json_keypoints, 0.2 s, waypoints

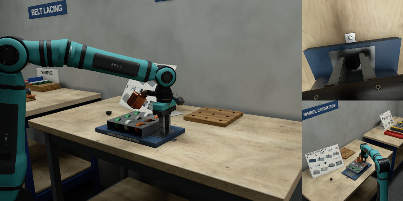R 661 -167 40, 0 0 -100, -89 -46 0, 30. Camera 89 -1094 420, 47 85 -23, 87 -49 -4
{"arm": {"points": [661.1, -167.2, 160.0, 682.8, -155.7, 39.9, 638.3, -178.8, 40.1]}}

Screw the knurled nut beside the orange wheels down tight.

{"arm": {"points": [660.8, -167.5, 159.8, 683.7, -169.9, 39.8, 637.7, -164.3, 39.8]}}
